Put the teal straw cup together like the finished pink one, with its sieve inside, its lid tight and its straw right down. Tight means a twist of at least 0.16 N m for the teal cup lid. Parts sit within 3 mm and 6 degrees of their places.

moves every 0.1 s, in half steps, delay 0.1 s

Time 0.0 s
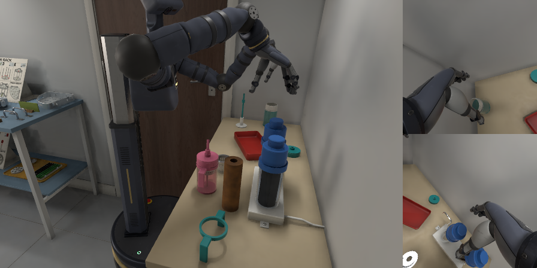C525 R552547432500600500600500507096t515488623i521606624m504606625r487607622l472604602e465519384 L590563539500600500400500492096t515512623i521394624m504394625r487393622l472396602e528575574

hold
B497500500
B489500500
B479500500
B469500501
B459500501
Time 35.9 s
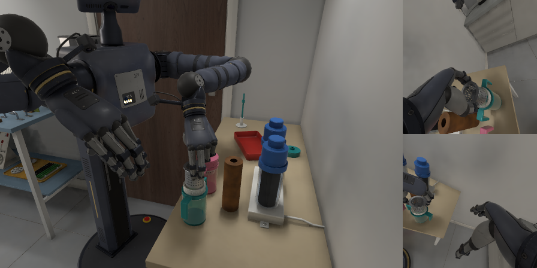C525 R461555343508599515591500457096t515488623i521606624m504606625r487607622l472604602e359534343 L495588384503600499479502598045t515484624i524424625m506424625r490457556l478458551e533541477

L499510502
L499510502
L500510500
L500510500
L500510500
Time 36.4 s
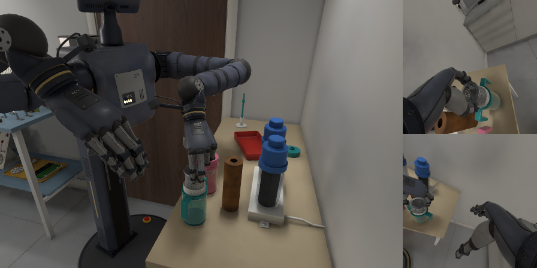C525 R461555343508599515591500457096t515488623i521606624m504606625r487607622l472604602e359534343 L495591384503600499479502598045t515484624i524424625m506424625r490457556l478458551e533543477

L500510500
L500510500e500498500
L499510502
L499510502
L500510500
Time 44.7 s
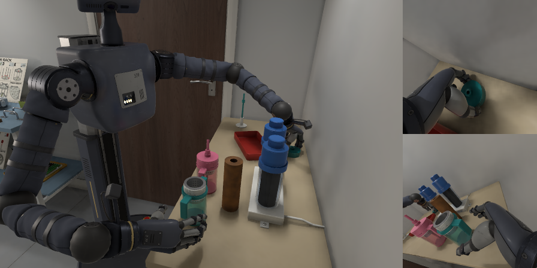C525 R488611368536534587593500462094t515492624i521601626m504601625r488602622l472601604e379611372 L597625480500600500422500438066t515494624i523412626m506412626r490459566l478461559e537555531

L496474495t501481499i500508500m500509499
L490450489500502500500m500509499r500500497
L473428476500504500500i499509500m500510499r500500497l501500497
L458416465500504500500e504466498
L453414459502504501500r500500497e504462493
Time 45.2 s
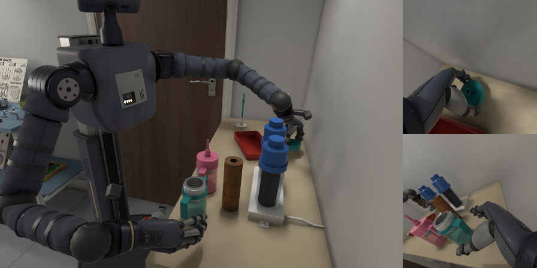C525 R488611368536534587593500462094t515492624i521601626m504601625r488602622l472601604e379611372 L593613476500600500421500439063t515491625i524413626m506413625r490460561l479461555e537551532

L453414454502506501500t500482498r500499497l500500498e505464489
L453414454500506500500e507466485
L453412454499506502500e505466477
L447420453501506503500r500499498l500499499e504464474
L441428447502508501500e504458463
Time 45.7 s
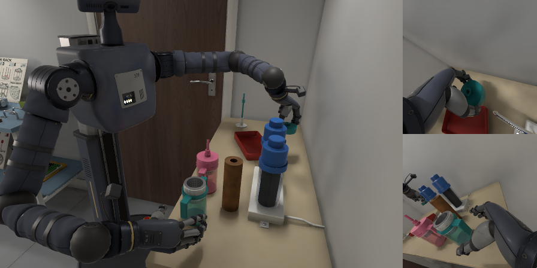C525 R488611368536534587593500462094t515492624i521601626m504601625r488602622l472601604e379611372 L579587463500600500417500444063t515491624i524414626m506413626r490459558l479461553e539539527

L439430443500508500500e500436462
L439430443499508502500r499499499l500499499e494418456
L440430446502508501500e488414455
L440430446502510501500e480410452
L437436442499510502500e471408451
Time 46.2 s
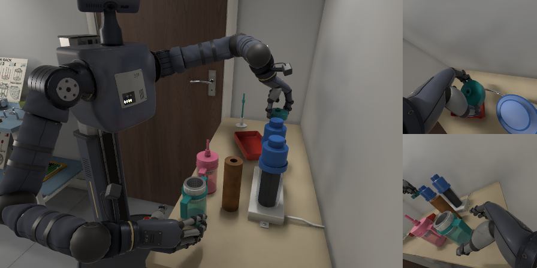C525 R488611368536534587593500462094t515492624i521601626m504601625r488602622l472601604e379610372 L564570449501600501413501450063t515491624i524414626m506413626r490458556l478459551e538523518

L434446440499510502500e465412447
L428468434500512500500e460420440
L424488429500514500500e463442435
L424508429500514500500e474472432
L423520431499514502500e482494430
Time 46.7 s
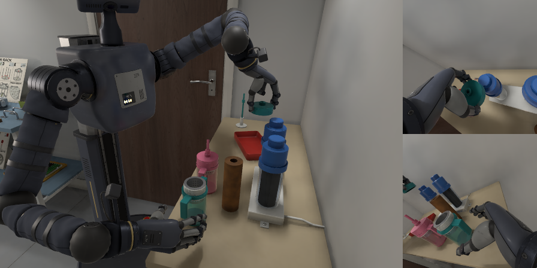C525 R488611368536534587593500462094t515492624i521601626m504601625r488602622l472601604e379611372 L542561429501600500408501461063t515491624i524414626m506413626r490457556l478459551e527500498

L425528432499516502500e483504428
L425532432500516500500
L423532431500518500500
L424532429499518502500
L426534433499518502500e469516429
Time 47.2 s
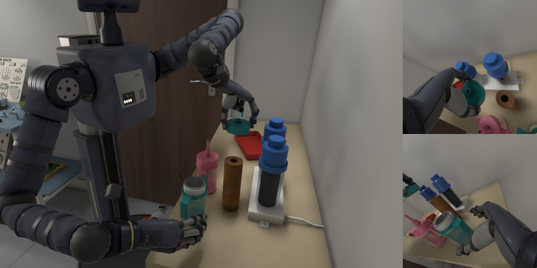C525 R488611368536534587593500462094t515492624i521601626m504601625r488602622l472601604e379610373 L524569411500600501403501475063t515491624i524414626m506413626r490457556l478459551e523502481

L426534433500520500500e472528431
L426536433500522500500e484558431
L428536434499522502500e490580433
L432536439499522502500e486582439
L441532447498520499500e477556450
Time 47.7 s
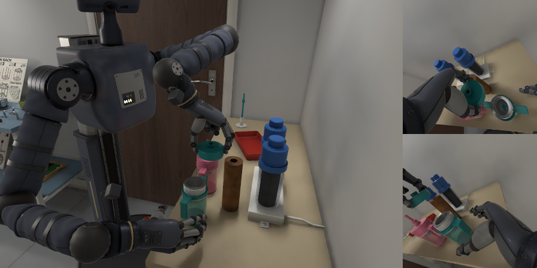C525 R488611368536534587593500462094t515492624i521601626m504601625r488602622l472601604e379610372 L503579392500600501400500494063t515491624i524414626m506413626r490457556l478459551e517515462

L456524461498514499500
L473514476498510499500
L487508490
hold
L499500502499500502500
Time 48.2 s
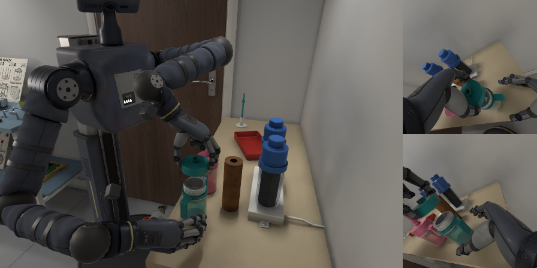C525 R488611368536534587593500462094t515492624i521601626m504601625r488602622l472601604e379611372 L495584384501600500400501504063t515491624i524414626m506413626r490457556l478459551e512523453

hold
R500500504 L500502500
R507508519 L500514500499500502500e507522500
R517514534 L501528503498500503500e513538501
R520516540502500501500 L501538503498500503500e510538499
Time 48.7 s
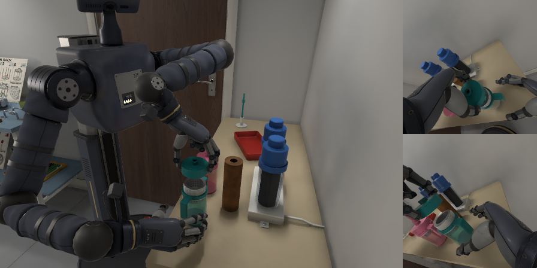C525 R489613371536534587593500462094t515492624i521601626m504601625r488602622l472601604e379611373 L495586384499600500400499505063t515491624i524414626m506413626r490457556l478459551e513525453

R516516538 L502538501498500503500e507530500
R513516536 L500530500e504526498
R514516535t500505500i500499500m500496500r500496500l500499501 L499522502e502526497
R513514532t500506500i500493499m500495500r500495500
R512510526t500506500i500497499m500495500r500495500l500497501 L500502500
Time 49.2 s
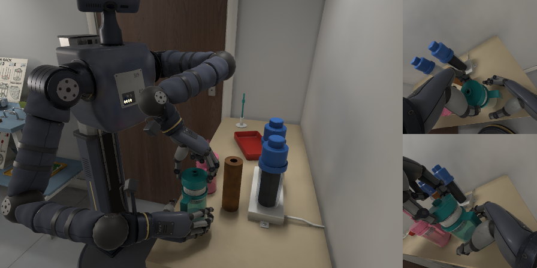C525 R494617382535534587593500462086t515497624i521598626m504598625r488598622l472600605e381614379 L495594385497600499400497505063t515491624i524414626m506413626r490457556l478459551e515534453

R507506516i500497499m500496500r500496500l500496502
Rt500504500m500498500r500498500
Rt499500500i500498500 L500500500
Rt500499500
hold
L499504502
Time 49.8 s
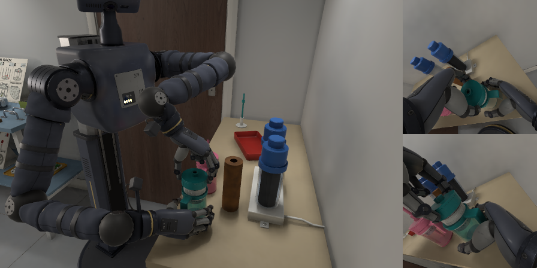C525 R494618384535534587593500462080t515499624i521595625m504595625r488595622l472596607e381615380 L495594384497600498400497505063t515491624i524414626m506413626r490457556l478459551e515534453

L499506502
L500508500
L500508500
L500510500
L500510500e501522498
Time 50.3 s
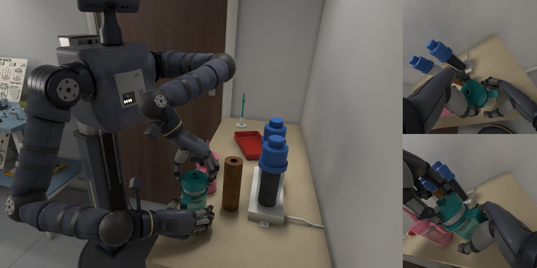C525 R494618384535534587593500462080t515499624i521595625m504595625r488595622l472596607e381615380 L495596384497600498400497505063t515491624i524413626m506413626r490457556l478459551e515535453

L499508502e501524498
L501506503e503520502
L502506501e502512501
L500500500e500500500
L500500500
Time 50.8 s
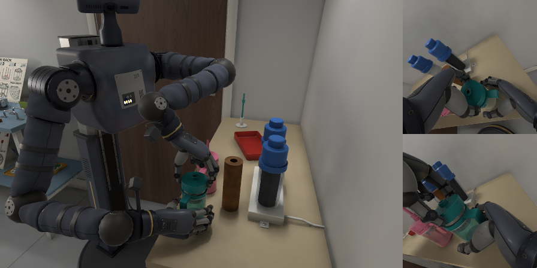C525 R494618384535534587593500462080t515499624i521595625m504595625r488595622l472596607e381616379 L495597384497600498400498505063t515491624i524414626m506413625r490457556l478459551e516539453

hold
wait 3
R501502503t500504500i500496500m500497500r500498500l501498501
R502502504t500506500i500493500m500495500r500495500l501496502
Rt500506500m500495500
R502500501t500506500i500493500m500495500r500495500l500496501
